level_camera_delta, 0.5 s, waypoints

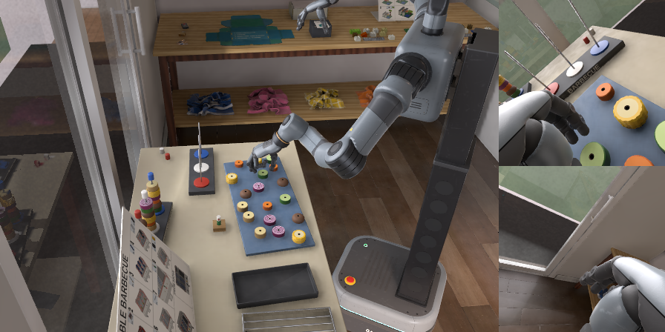R 254 728 1924, 0 100 0, -89 0 46, 96, tips 17 -13 122, 29 106 123, 6 107 125, -18 107 121. L 40 1071 1429, 0 100 0, 100 0 0, 44, tips 17 -16 124, 26 -77 125, 6 -77 125, -13 -40 67. Base. Camera 1121, -1 60 80, 100 1 0

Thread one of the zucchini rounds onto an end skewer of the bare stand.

R500500500 L499523500500500500485t499492500i499509500m500508500r500500500 B500500500
